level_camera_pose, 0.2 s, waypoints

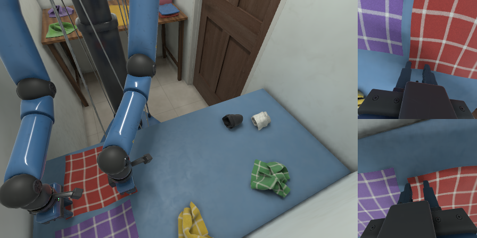R -361 662 116, 0 100 0, -38 0 93, 28. L -162 662 195, 0 100 0, -38 0 93, 28. Base. Camera 1444, 2 79 61, 100 -2 0
R410666279500600500462500593028 L459665299500600500462500593028 B500500500

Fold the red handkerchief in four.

R410667279500600500462500593031 L459667299500600500462500593031
